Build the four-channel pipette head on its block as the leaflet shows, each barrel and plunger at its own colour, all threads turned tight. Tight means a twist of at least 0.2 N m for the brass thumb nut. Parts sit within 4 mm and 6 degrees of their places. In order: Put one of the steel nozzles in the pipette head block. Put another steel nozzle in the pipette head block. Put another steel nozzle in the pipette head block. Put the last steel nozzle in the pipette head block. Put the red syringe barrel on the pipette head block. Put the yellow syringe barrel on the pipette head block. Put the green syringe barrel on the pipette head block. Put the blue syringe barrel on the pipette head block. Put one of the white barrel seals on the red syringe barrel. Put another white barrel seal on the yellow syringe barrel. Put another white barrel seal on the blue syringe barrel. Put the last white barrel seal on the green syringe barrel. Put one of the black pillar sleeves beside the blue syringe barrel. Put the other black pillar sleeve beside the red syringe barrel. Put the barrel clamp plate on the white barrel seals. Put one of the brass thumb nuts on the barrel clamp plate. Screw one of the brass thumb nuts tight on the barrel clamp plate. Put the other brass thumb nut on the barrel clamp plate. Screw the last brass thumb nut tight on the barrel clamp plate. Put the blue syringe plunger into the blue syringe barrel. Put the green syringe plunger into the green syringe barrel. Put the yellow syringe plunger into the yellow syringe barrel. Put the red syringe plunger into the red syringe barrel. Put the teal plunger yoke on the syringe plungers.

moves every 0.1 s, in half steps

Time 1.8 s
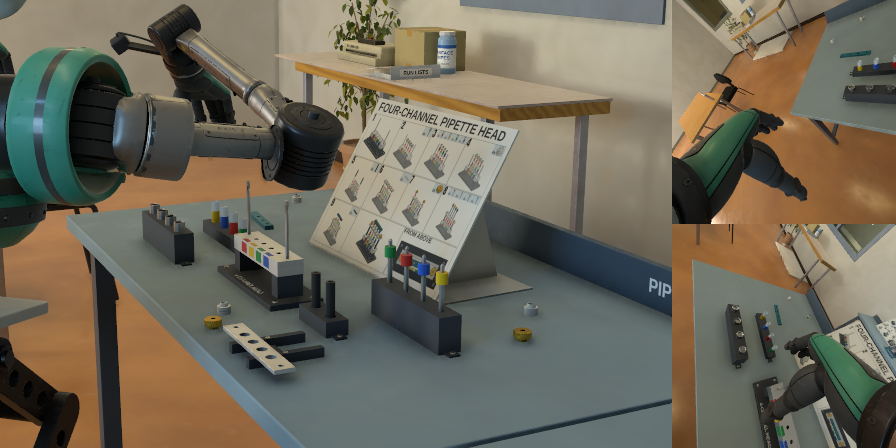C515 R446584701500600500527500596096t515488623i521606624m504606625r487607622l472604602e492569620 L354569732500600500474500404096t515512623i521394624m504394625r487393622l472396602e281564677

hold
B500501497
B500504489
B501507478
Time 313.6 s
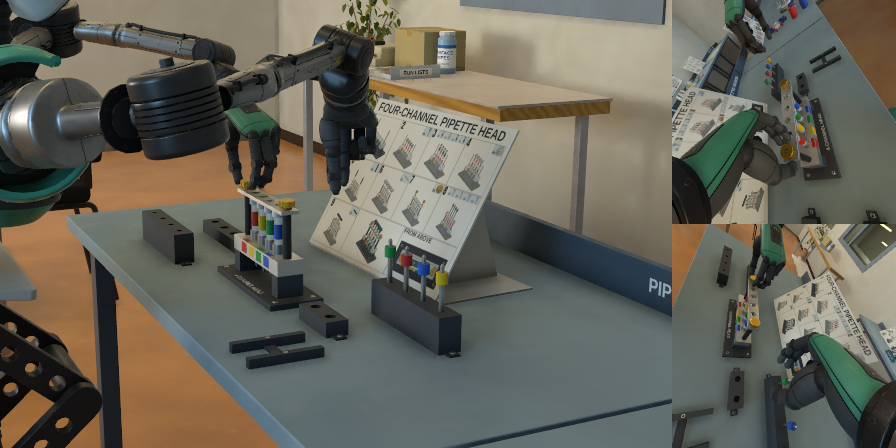C515 R504586638499600500507500600037t515520625i524573626m506572625r490540566l479539559e462545542 L467597704500600500431500572030t515476624i524431625m506431625r490459566l478461559e376540757

Lt500489500i500510500m500511500
L500500500502502501500t500497500i500501500m500501500
Lt501484495i499505498m500506497r500500498l501500498
L500500500500502500500t503470487i498512495m500513493r500500497
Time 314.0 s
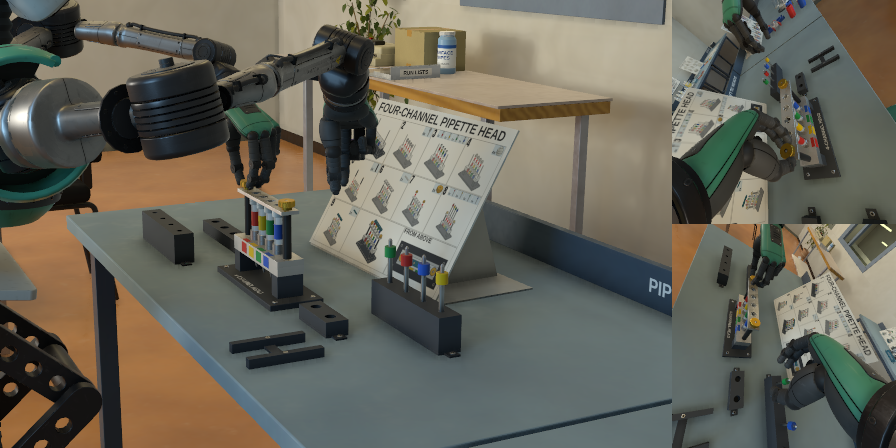C515 R504586638499600500507500600037t515520625i524573626m506572625r490540566l479539559e462545542 L466597704500600501432499573019t516470624i523436625m506436625r490459565l479461558e376540757

L500498500498512499500t504464482i498517493m499517491l501500497
L501498498500534500500t503466483i498516494r500500497
L501498498500548500500t502467485i497516495m499518492r500500497l501500498
L503498499500554500500m500518492l500500498
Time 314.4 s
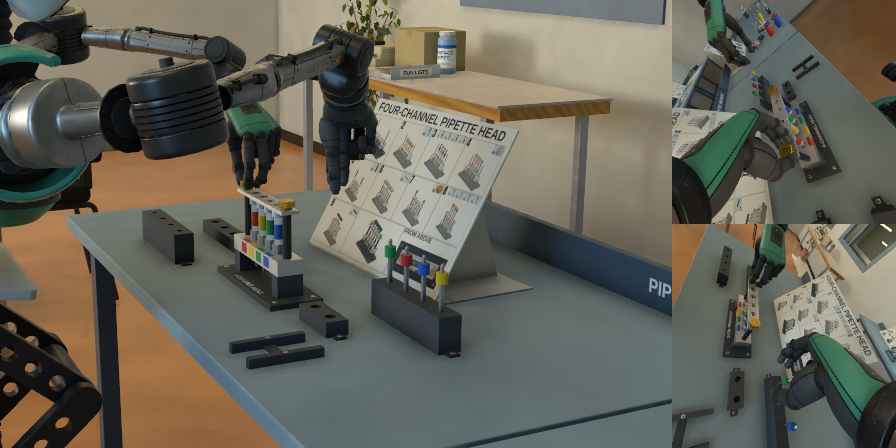C515 R504586638499600499507501600037t515520625i524573626m506572625r490540566l479539559e462545542 L466597704500600500451500587015t519468623i523437624m504437624r490460561l479460555e379542757

L501496498500554500500t500466484i497517494m501518492r500500497l500500498e537510489
L501498498500552500500t498466483i498518493l500500498
L499498497500552500500t497465483r500499497l500499498
L496498498500556500500t495465483m500515493l500499498
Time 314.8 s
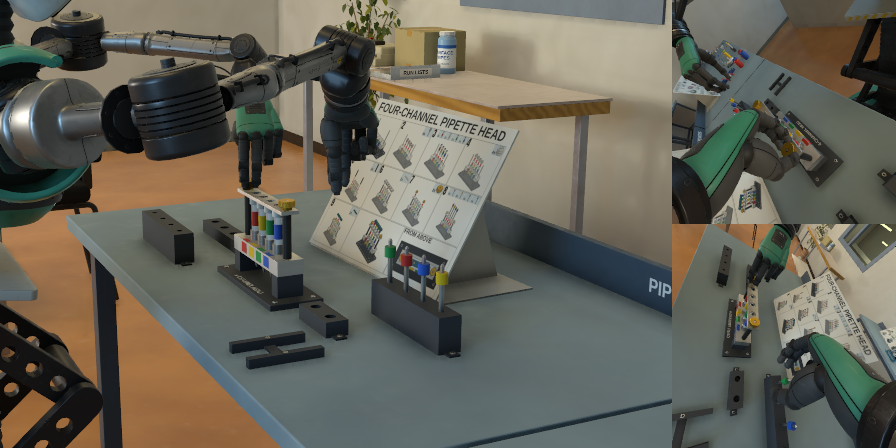C515 R504586638499600500508501600037t515520625i524573626m506572625r490540566l479539559e462545542 L467597704501600500487500599015t524468623i524437625m506440624r490459558l479460553e387545754

L495498497500548500500e537506483
L495498497500528500500t491465483m499513494r500499499l500499499
hold
Lt488465483l500499499
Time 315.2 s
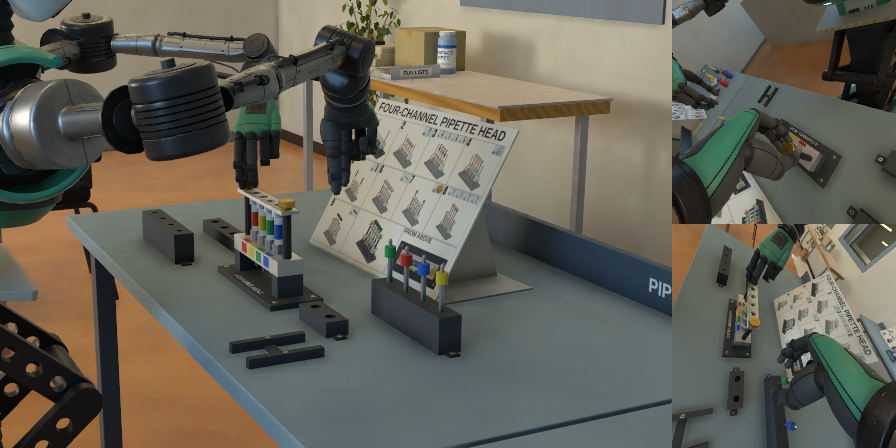C515 R504586638499600500507501600037t515520625i524573626m506572625r490540566l479539559e462545542 L467597704501600500503500600013t524467623i524437625m504441624r490458557l478459552e392546752

Lt488466483m501513493r499499499
L496498498t493481493i498510497m501508497r500499499
Lt500498500i500501500m500501500r500501500
L496498498502500501500t501501500i500499500m500499500r500501501l500500501
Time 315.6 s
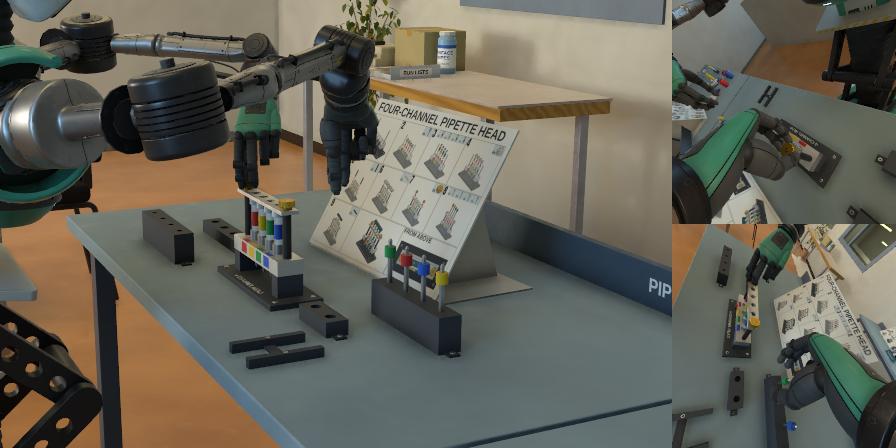C515 R504586638499600500507500600037t515520625i524573626m506572625r490540566l479539559e462545542 L467597704501600500503500600015t525468624i524436625m504440625r490458556l478458551e392546752

Lt500501500i500499500
L496500500500488500500t499501499i500498499m500498499
L497500501500466500500t499502500i500497500m500498500
L497498501500442500500t496508500i500493500m501492500r500500502l501502502e453484519
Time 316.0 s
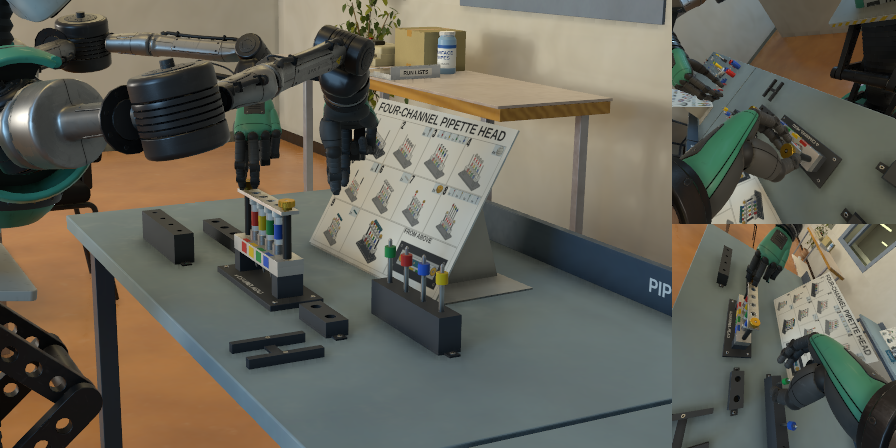C515 R504586638499600500507500600037t515520625i524573626m506572625r490540566l479539559e462545542 L467598704501600501487499599021t525471624i524433625m504436624r490459557l478458552e389546753

L497498501500420500500t493508501i500495501m501491501l500501503
L498498499498414499500t493505501m502493501r500501506l501502505
L498500499498426499500t494502500m502498500r500500504
L501498498498448499500i499500500m501500500r500500504l500500503e470476503
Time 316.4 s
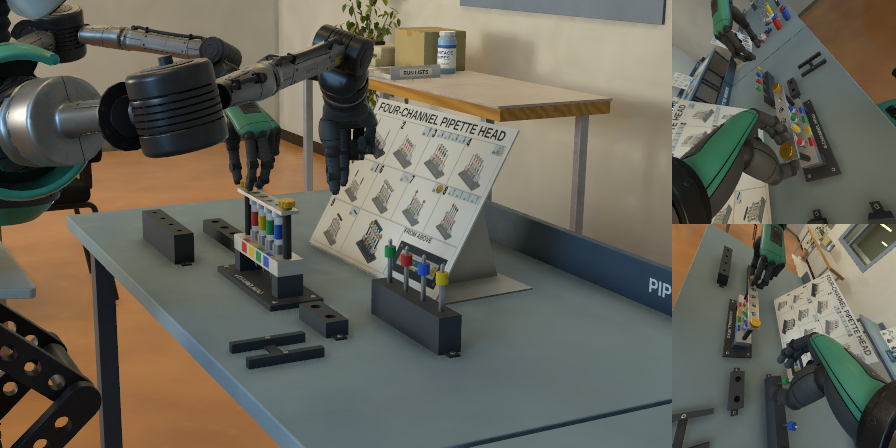C515 R504586638499600500507500600037t515520625i524573626m506572625r490540566l479539559e462544542 L466597704500600500437500578034t517478624i524429626m506429625r490459563l479461557e378542757

L501498498500474500500t498500500r500500502l500500502
L500500500500492500500r500500502
Lr500500502
Ll501500501
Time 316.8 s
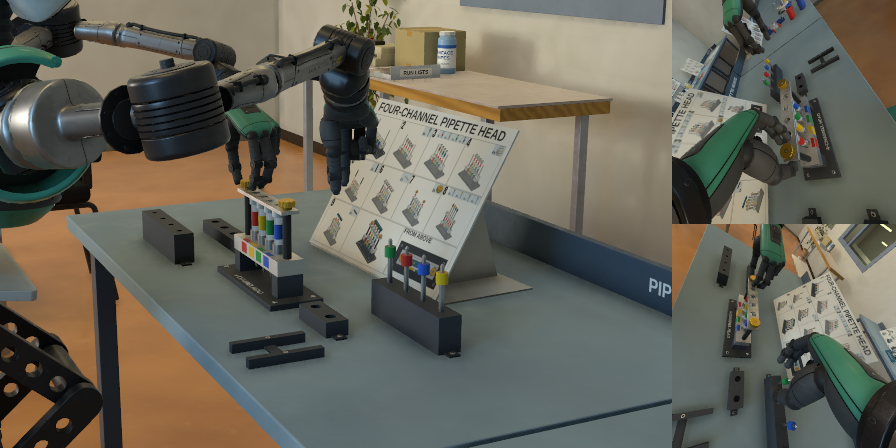C515 R504586638499600500507500600037t515520625i524573626m506572625r490540566l479539559e462545542 L466597704501600500432500573034t516478624i523429625m506429625r490459565l478461559e376539757

Lr500501501
Lt499498500i500502500m500502500
Lt499492500i500508500m500508500
Lt500491500i500509500m500509500
L500498500500502500500t501491498i500505499m500504499r500500499l500500499
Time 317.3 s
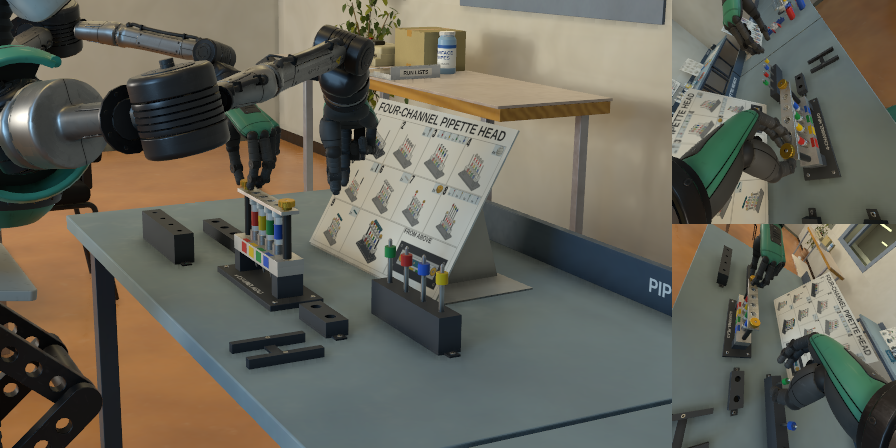C515 R504586638499600500507500600037t515520625i524573626m506572625r490540566l479539559e462545542 L466597704500600500432500573022t515472625i524435626m506435625r490460566l479461559e376539757

Lt502478493i499510497m500509496r500500497l500500498
Lt504466485i498516494m499516492l500500497
L501498498500504500500t504464483i497518493m499518492r500500497
L501498498500522500500t503469487i497516494m500516493r500500497l501499498
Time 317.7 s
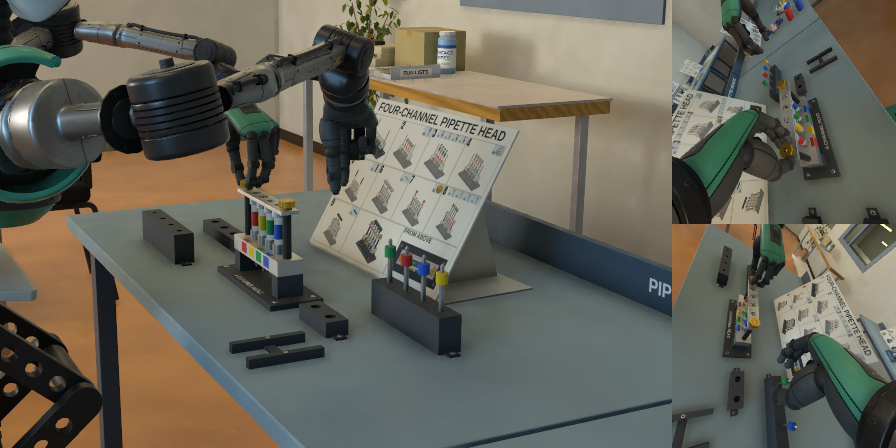C515 R504586638499600500507501600037t515520625i524573626m506572625r490540566l479539559e462545542 L466597704500600500434500575016t516468624i524437625m505436624r490460563l479461557e376540757

L501498498500542500500t502471488i497515495m501514494r500500497l501499498
L501498498500552500500t502467485i498517494m500516493r500500497l501499498
L501498498500554500500t500470487i498515495m499514494r500500497l500500498
L500498500500552500500t499467484i498516494m499515493l500500498e537508487
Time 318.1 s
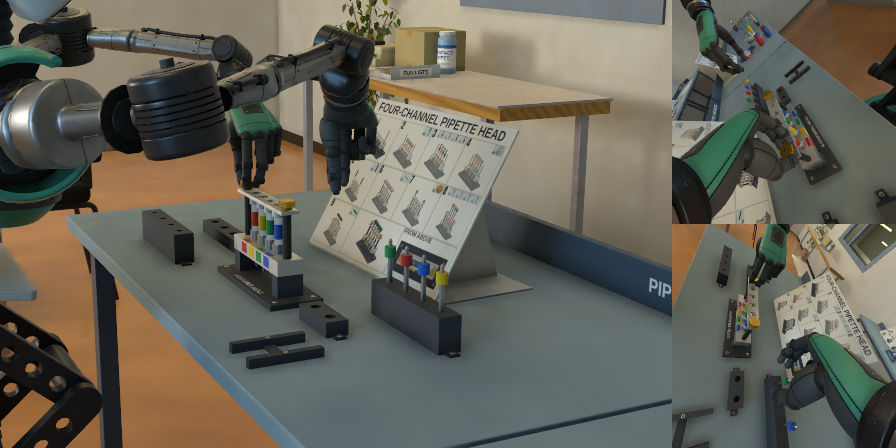C515 R504586638499600500507501600037t515520625i524573626m506572625r490540566l479539559e462545542 L466597704500600500457500590016t520469624i524438625m505438624r490460560l479459554e382544756

L500498500500552500500t497464482i497517493m500516492r500499498l500500498
L499498497500554500500i497518493l500499498
L499498497500554500500t495465483r500499499
L499496497502538501500t494466483r499499499
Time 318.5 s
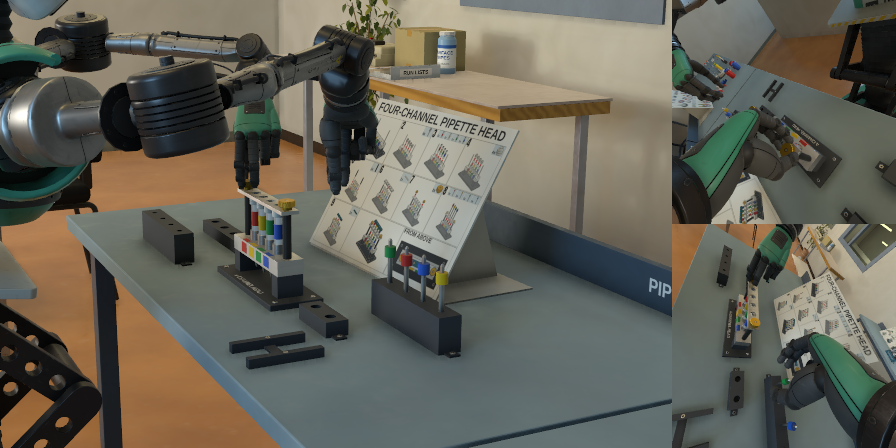C515 R504586638499600499507501600037t515520625i524573626m506572625r490540566l479539559e462545542 L467597704501600500498500600013t523466623i525438625m504439624r491459557l479459552e391546753

hold
L496496498500504500500t490467483i496519492r499499499
hold
Lt488467483r500498499
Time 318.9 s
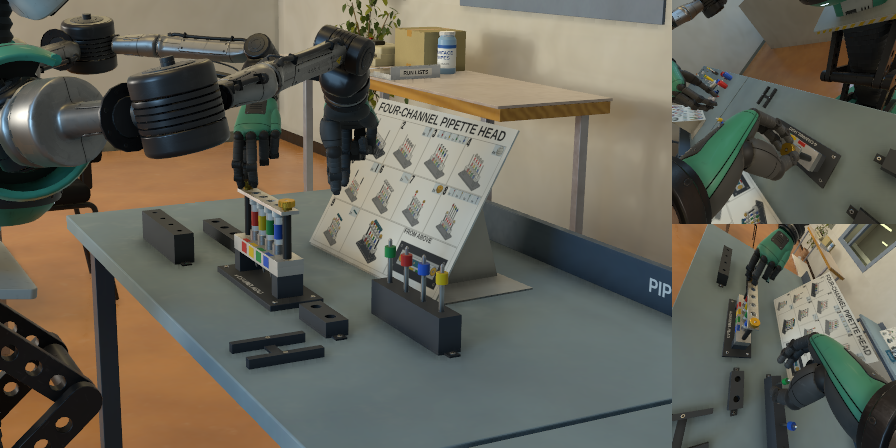C515 R504586638499600500507501600037t515520625i524573626m506572625r490540566l479539559e462545542 L467597704501600500505500600012t524466623i526438625m504440624r490458556l478459551e392546752

Rt500504500i500497500m500498500 Lt492472488i496515495m501512495r500499499
Rt500505500i499498500m500499500 Lt495489496i498506498m501505498
Rt500506499i499497500m500498500r500500498l500501498 Lt500501500i500499500m500499500r500501500
Rt500501500i500499500m500499500r499500500l500500501 Lt500501500i500499500
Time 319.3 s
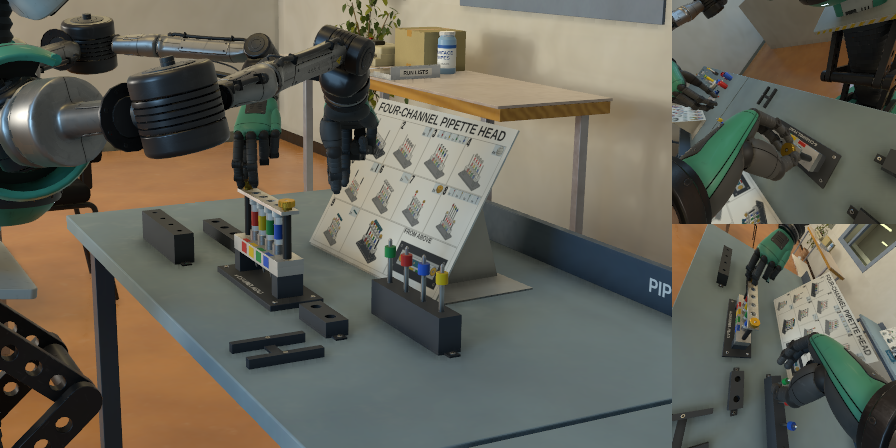C515 R504586638499600500507501600029t515526624i523570626m506571625r490540565l479539558e462545542 L467597704501600500505500600015t525468623i526437625m503438624r490458556l478459551e392546752

Ri500499500m500498500r500500501l500500501 L496498498t499501500i500499500m500498500
Lt499501500i500498500m500498500
Lt498505500i500495500m500495500r500500501l500500501
Lt494511500i499492500m501489500r500500503l500500503
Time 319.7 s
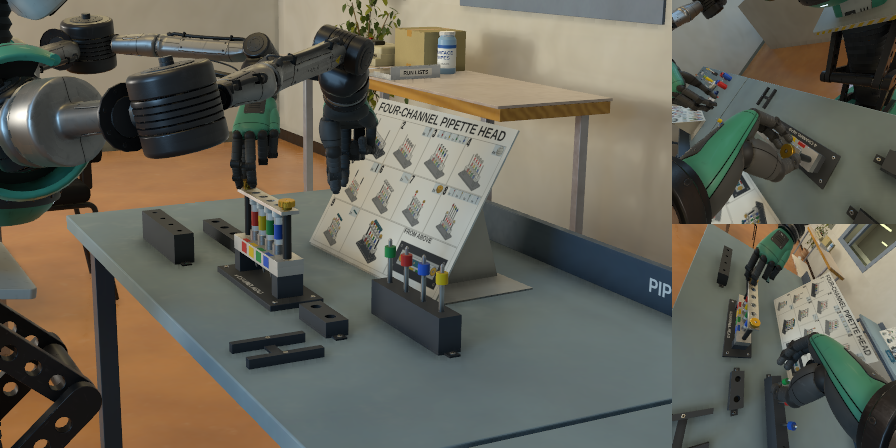C515 R504586638499600500507500600029t515525625i523570626m506569625r490540566l479539560e462545542 L466597704501600500505500600023t524472624i526433625m503434624r490458557l478459552e392546752

Lt492509500i499493500m502491500r500501503l500501503
Lt493505501i499496500m502496501r500501506l501502505
L500496500r500501505l500501503
R506502496500508500500 L500482500i499499500r500501504l500500503
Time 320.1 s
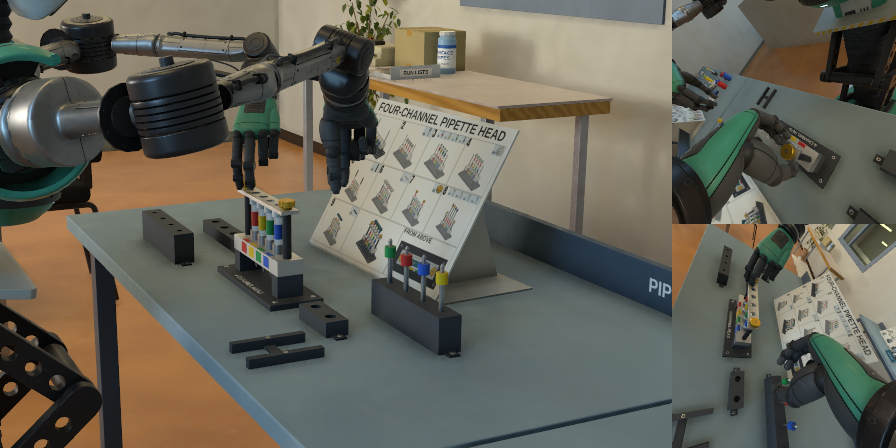C515 R504586638499600500507500600029t515525625i523570626m506569625r490540566l479539560e462545542 L466597704501600500505500600037t516479624i524428625m505427625r490460563l478460557e392546752

R516506494500516500500 L500462500t499500500m501500500r500500502l500500502e499480497
R526510488500526500500 L496446507502494501500r500500502e491474500
R532514484500534500500 L493444514502486501500r500500502e482476505
R537514483500538500500 L491458527500476500500l501500501e467482513
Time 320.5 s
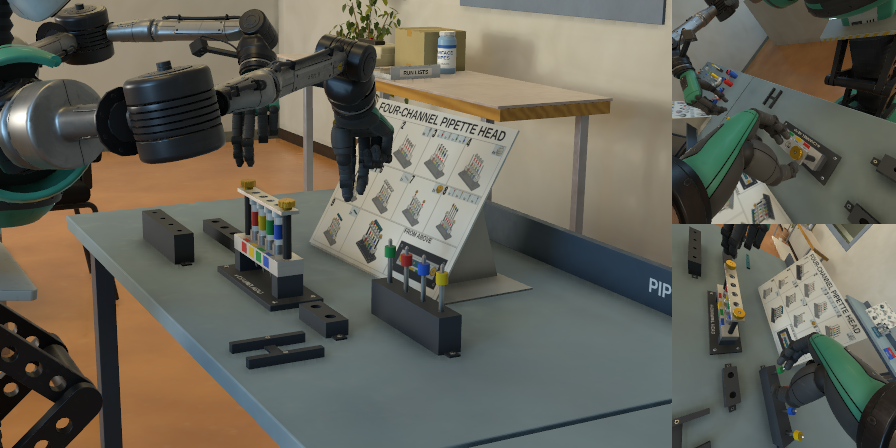C515 R510588635499600500528501596029t515525625i523570626m506569625r490540566l479539560e461546541 L466586706501600501499499600037t515479624i524427625m506427625r490460566l478460559e390542752

R537516483500540500500 L488482534498470499500
R539518483500540500500 L487498540500466500500
R539518483500540500500 L489496541500464500500l500501501
R539518483501540498500 L489496541500462500500
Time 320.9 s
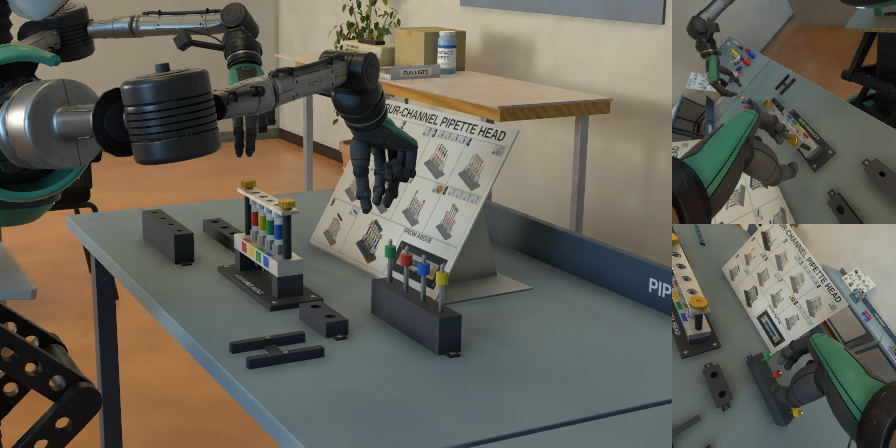C515 R518592632499600500554501584029t515525625i523570626m506569625r490540566l479539560e460546540 L463585714501600500474500597037t515479624i524427625m506427625r490460566l479461560e381541756

R539516483499540497500 L486498542500462500500
R539516483498540499500 L485496540500464500500
R539518483500540500500 L487496540500464500500
R539518483500542500500 L487498540500464500500e452496508
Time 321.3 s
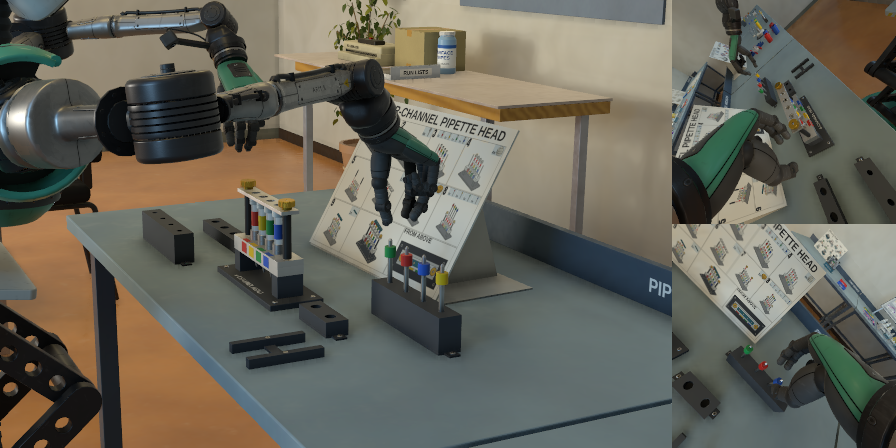C515 R527596628499600500576500565029t515525625i523570626m506569625r490540566l479539560e461547541 L460585723500600500449500586037t515479624i524427625m506427625r490460566l479461560e371542759

R539518483500540500500 L487498540500464500500
R534526485501536498500 L487496540500464500500
R528540487500530500500 L487496540500464500500
R517552493500518500500 L488496539500466500500
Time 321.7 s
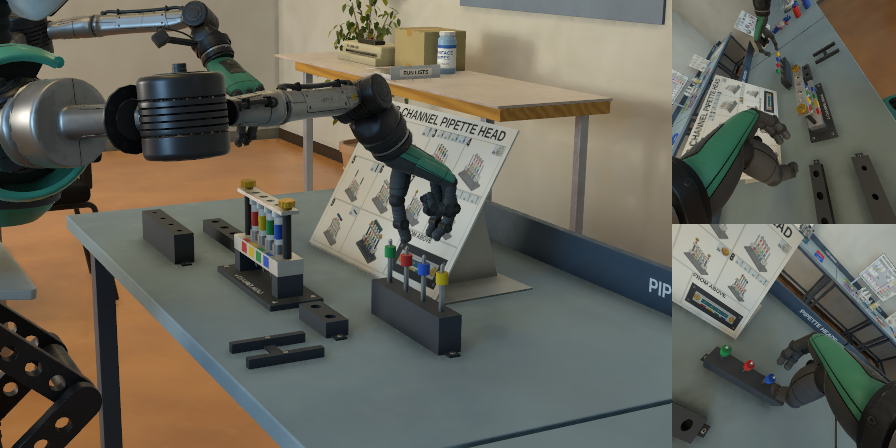C515 R533603625499600500590500544029t515525625i523570626m506569625r490540566l479539560e463547543 L458584731500600500428500570037t515479624i524427625m506427625r490460566l479461560e361543760

R506558496 L489498537500468500500
R501550498 L490498531500474500500
R500536500 L492498521500482500500
R500518500 L497498512500490500500
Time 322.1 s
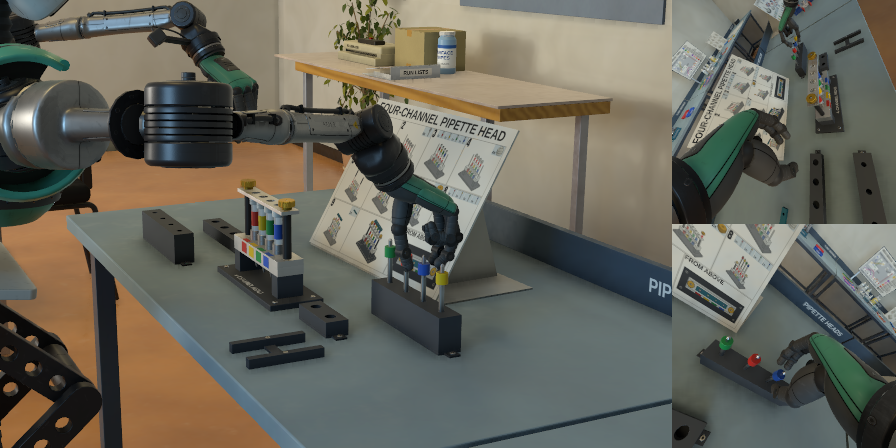C515 R534612625500600501590500544029t515525625i523570626m506569625r490540566l479539560e464549544 L456584737500600500418500557037t515479624i524427625m506427625r490460566l479461560e355544760

R500508500
R500500500
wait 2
R500498500t500506500i500494500m500495500
R502496501
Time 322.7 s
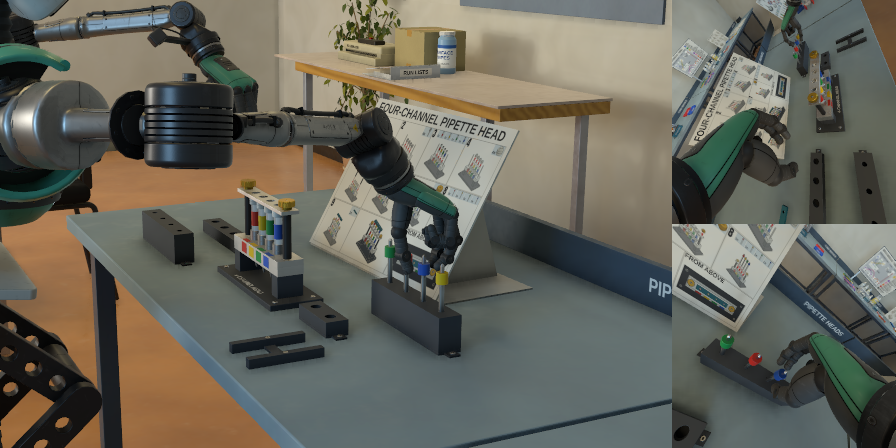C515 R534612625500600501590500544029t515525625i523569626m506569625r490540566l479539560e464550544 L456584737500600500417500556037t515479624i524427625m506427625r490460566l479461560e355544760

Rt500506500i500494500m500495500
Rt500505500i500494500m500495500
Rt500505500i500494500m500495500
Rt500505500i500494500m500495500
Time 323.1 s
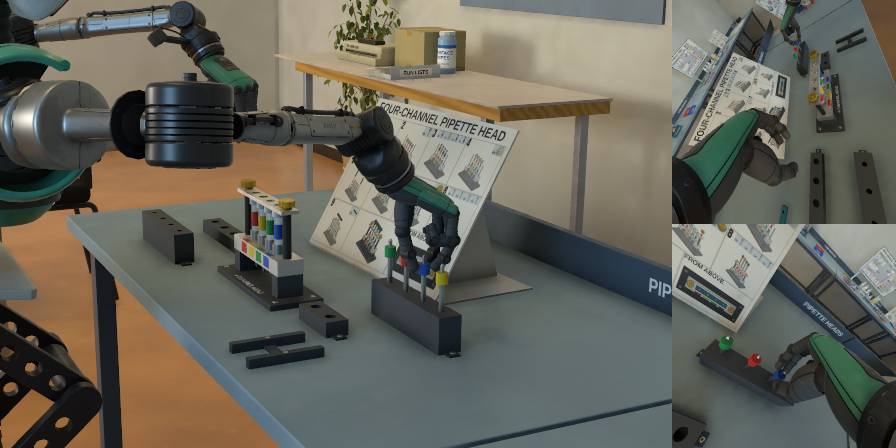C515 R534612625500600501590500544013t515533625i524560626m506561625r490540566l479539560e464549544 L456584737500600500417500556037t515479624i524427625m506427625r490460566l479461560e355544760

Rt500501500i500494500m500498500
Rt500504498i500498499m500499499r500500499
Rt501507498m500498499r500500497l500500498
Rt501509498i499498499m500497499
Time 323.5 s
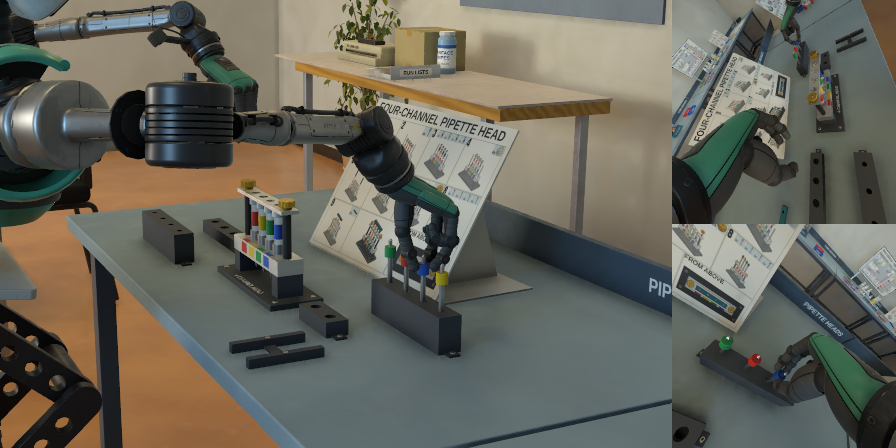C515 R534612625500600501590500544010t515534625i524558626m506560625r490540565l479539559e464549544 L456584737500600500417500556037t515479624i524427625m506427625r490460566l479461560e355544760

Rt501507499r500500497l501500497
Ri499496499r500500498
hold
Rr500501498l500501499
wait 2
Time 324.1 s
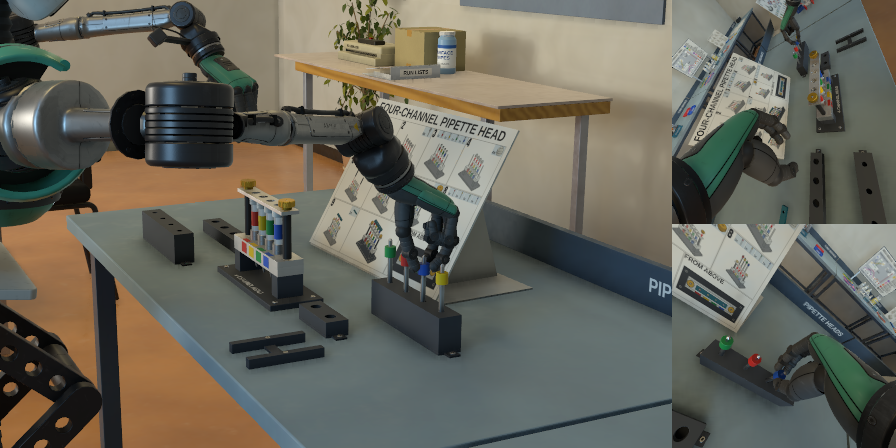C515 R534612625500600501590500544010t515534625i524558626m507560626r490541561l479540556e464549544 L456584737500600500417500556037t515479624i524427625m506427625r490460566l479461560e355544760

R498478499
R498456499e497484496
R500440500
R499434502
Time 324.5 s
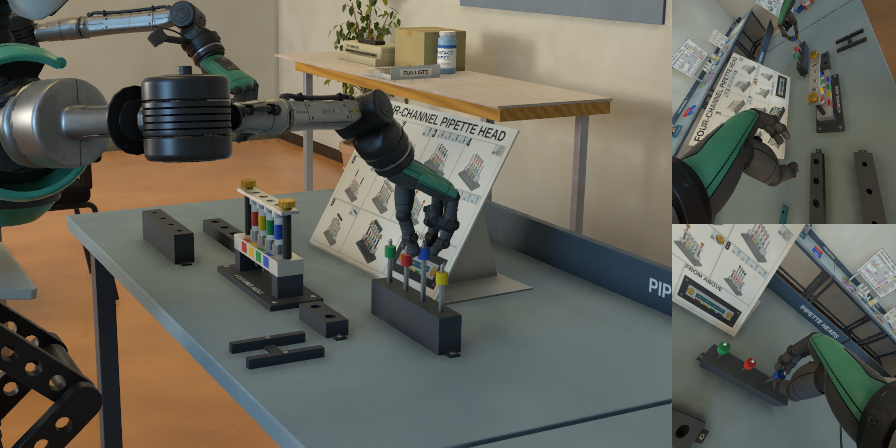C515 R534605625500600501590500544010t515534625i524558626m507560626r490541561l479540555e464547544 L456584737500600500417500556037t515479624i524427625m506427625r490460566l479461560e355544760

R496430503
R493428505
R482428514500496500500
R469430527498494499500
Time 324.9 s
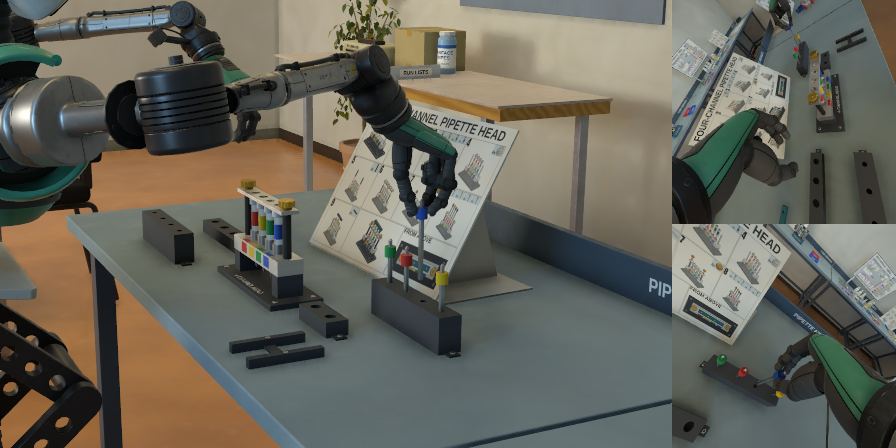C515 R533590627500600501590500544010t515534625i524558626m507560626r490541561l479540555e463544544 L456584737500600500417500556037t515479624i524427625m506427625r490460566l479461560e355544760

R449438544500492500500e503474512
R434450559499492502500e505468518
R426458566499490502500e507470521
R424462570499490502500e510472525
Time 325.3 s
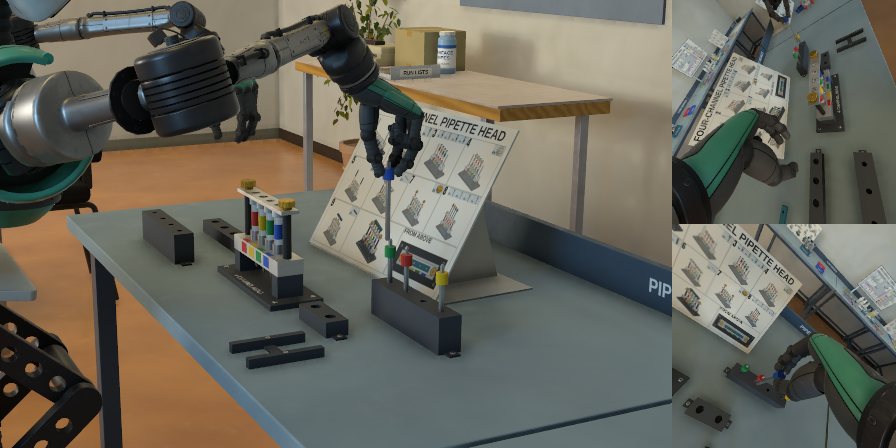C515 R520579638500600500587500549010t515534625i524558626m507560626r490541561l479540555e464539547 L456584737500600500417500556037t515479624i524427625m506427625r490460566l479461560e355545760

R424464570500490500500e510468529
R424466570500490500500
R424464570502488501500
R424464570501488503500
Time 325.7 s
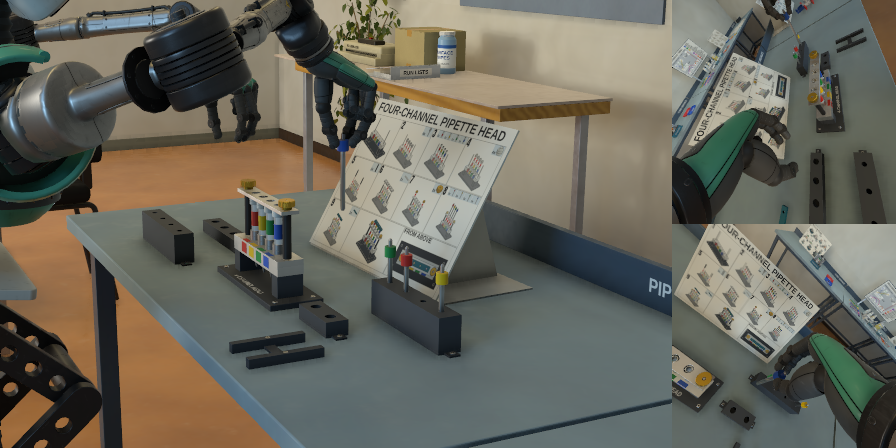C515 R504571653500600501583500556010t515534625i524558626m507560626r490541561l479540555e467532554 L456584737500600500417500556037t515479624i524427625m506427625r490460566l479461560e355544760

R424464570499488502500
R422466569500490500500e505456554
R425476568500490500500
R432490562502490501500
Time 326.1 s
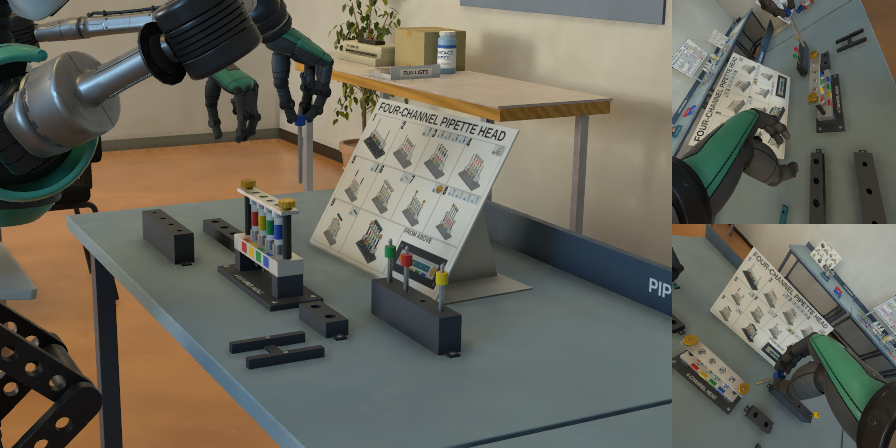C515 R488565667500600500578500562010t515534625i524558626m507560626r490541561l479540555e468524565 L456584737500600500417500556037t515479624i524427625m506427625r490460566l479461560e355544760

R451520545501492503500
R472544526
R488548510
R497534501
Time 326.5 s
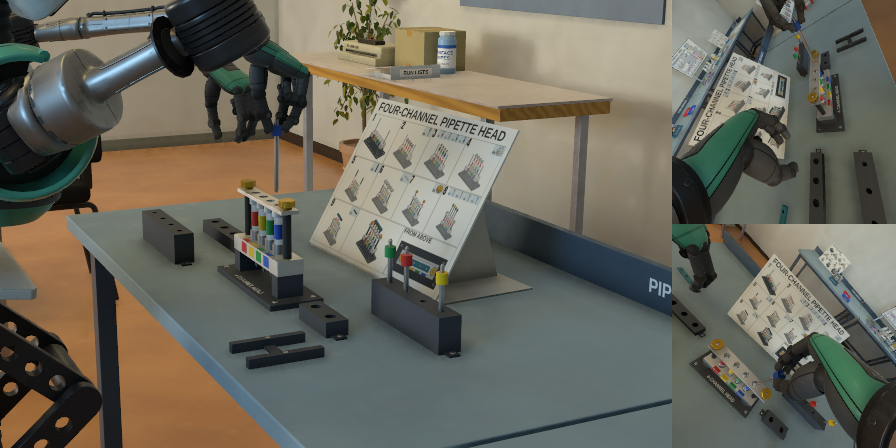C515 R480571674499600500576501565010t515534625i524558626m507560626r490541561l479540555e470524571 L456584737500600500417500556037t515479624i524427625m506427625r490460566l479461560e355544760

R501516498
hold
R498500499
hold
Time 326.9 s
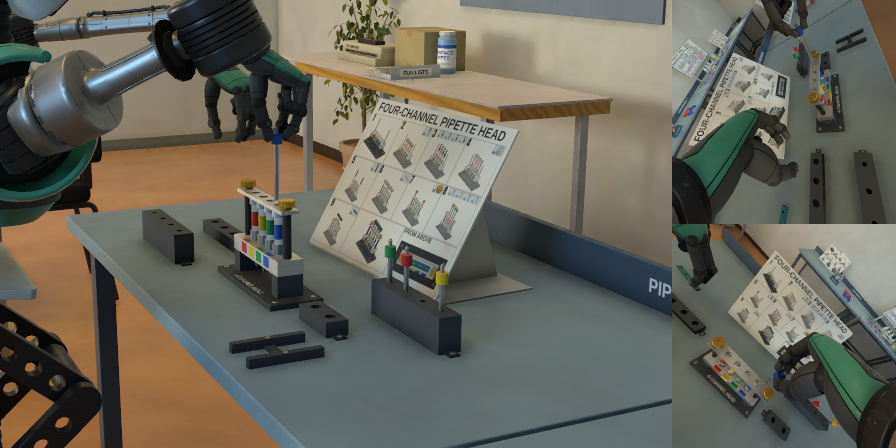C515 R480574674498600501576501565010t515534625i524558626m507560626r490541561l479540555e470525571 L456584737500600500417500556037t515479624i524427625m506427625r490460566l479461560e355544760

hold
hold
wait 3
R501506503499500497500e498494504
R503514504e498494508
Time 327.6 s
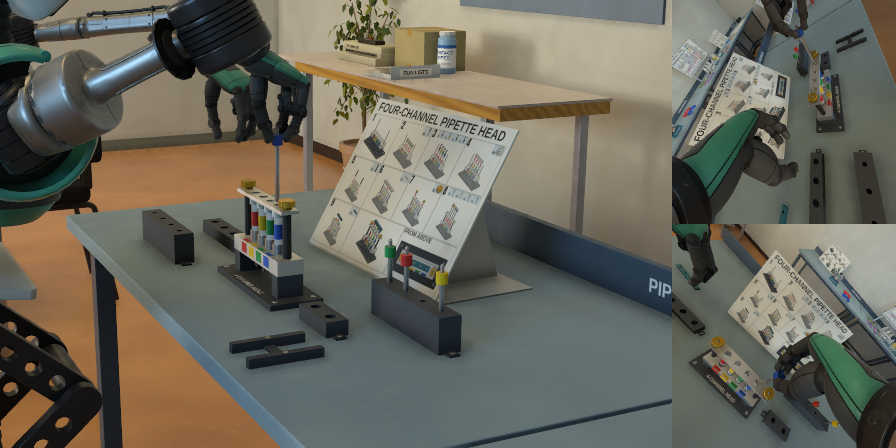C515 R481575674500600500576500565010t515534625i524558626m507560626r490541561l479540555e470525571 L456584737500600500417500556037t515479624i524427625m506427625r490460566l479461560e355544760

R503516504498500499500
R501514503
R500508500
hold
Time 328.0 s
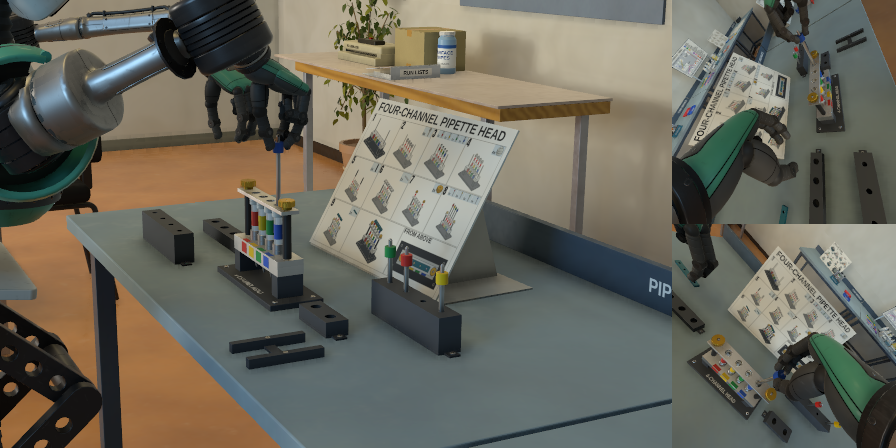C515 R481577674499600500576501565010t515534625i524558626m507560626r490541561l479540555e471525572 L456584737500600500417500556037t515479624i524427625m506427625r490460566l479461560e355544760

hold
R500500500
R500500500
hold
R500502500
R500518500
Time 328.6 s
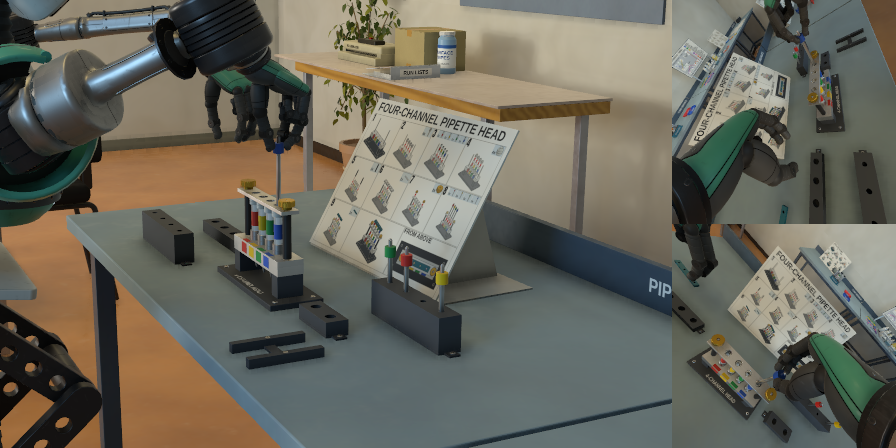C515 R481578674500600500576500565010t515534625i524558626m507560626r490541561l479540555e471525572 L456584737500600500417500556037t515479624i524427625m506427625r490460566l479461560e355544760

R500536500
R500550500
R500556500
R500550500
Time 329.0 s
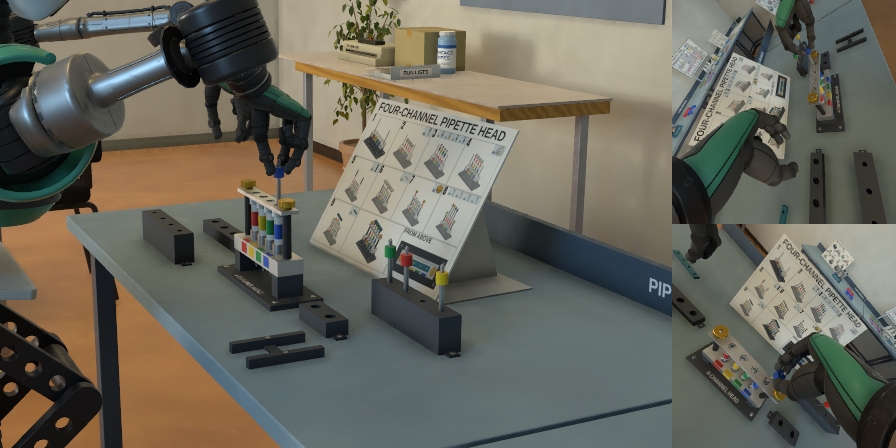C515 R481588674499600500576501565010t515534625i524558626m507560626r490541561l479540555e473528573 L456584737500600500417500556037t515479624i524427625m506427625r490460566l479461560e355544760

R500538500
R500526500e503504504
R500518500
R500508500
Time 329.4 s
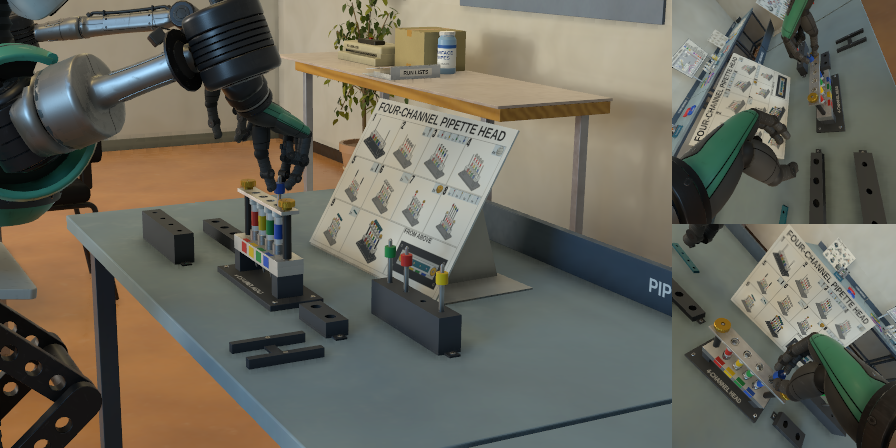C515 R481594675499600500576500565010t515534625i524558626m507560626r490541561l479540555e473530574 L456584737500600500417500556037t515479624i524427625m506427625r490460566l479461560e355544760

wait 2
Rt501503499i500498499m500498499
Rt500501500i500500501m500499500
Rt500499500i500501500m500501500
Rt500498500i500502500m500502500
Rt500498500i500503500m500503500
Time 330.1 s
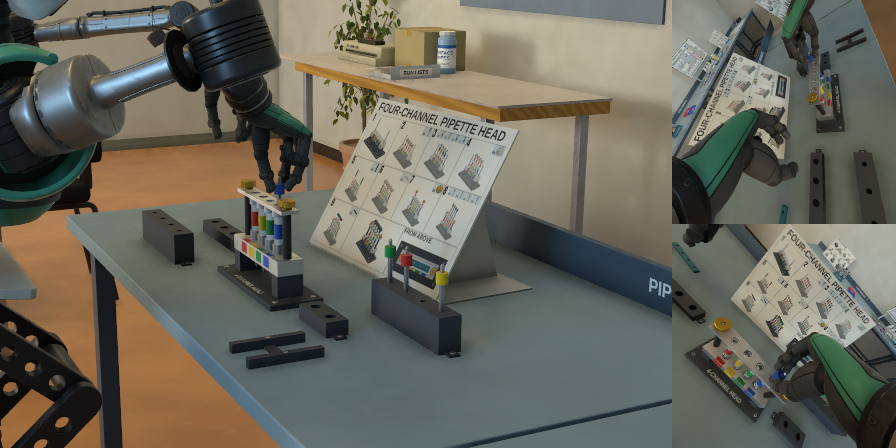C515 R481594675499600500576500565013t515532625i524559626m507561626r490541561l479540555e474530574 L456584737500600500417500556037t515479624i524427625m506427625r490460566l479461560e355544760

Rt500497500i500503500m500503500
Rt500493500i500508500m500508500r500500502l500500502
Rt500493499i500509499r500499503
Ri500506499m500504499
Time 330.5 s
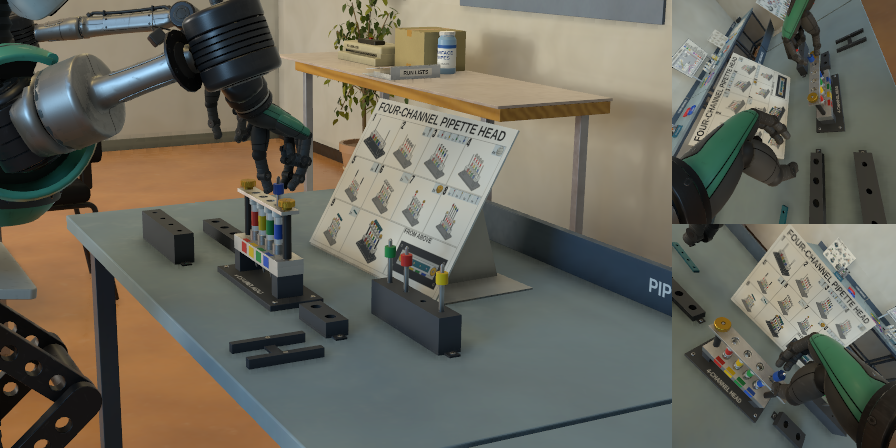C515 R481594675499600500576500565026t515526625i524567626m507569626r490541563l479540557e474530574 L456584737500600500417500556037t515479624i524427625m506427625r490460566l479461560e355544760

Rm500501500r500500502l500500502
Rr500500502
hold
R498488499l500499501
R498468499
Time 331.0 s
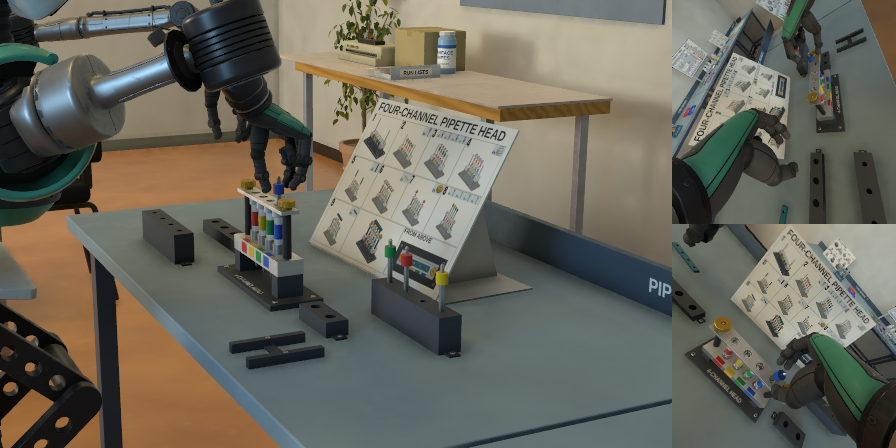C515 R481593674499600500576501565030t515524624i524569625m507570626r491540565l478540559e473530574 L456584737500600500417500556037t515479624i524427625m506427625r490460566l479461560e355544760

R504450497
R511438492
R530456479500502500500e488490474
R559492462500504500500
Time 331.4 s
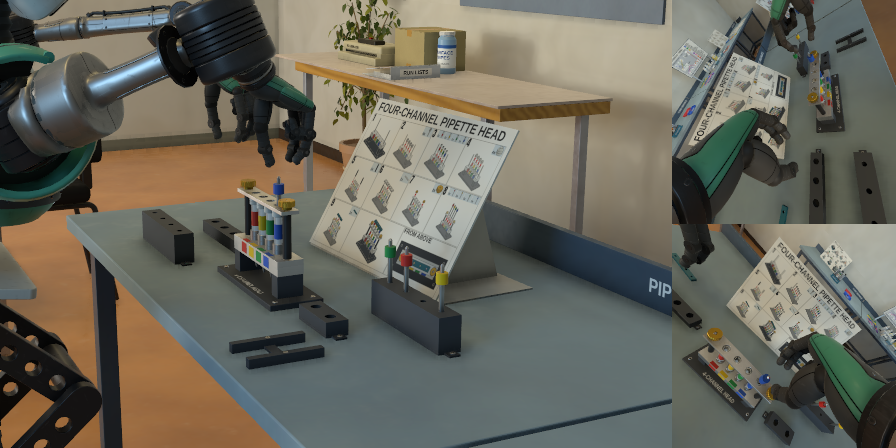C515 R484583673500600500576500565030t515524624i524569625m507570626r491540565l478539560e471528570 L456584737500600500417500556037t515479624i524427625m506427625r490460566l479461560e355544760

R580524450500504500500
R589534445500504500500
R588538443500504500500
R587538445501506498500e493528463
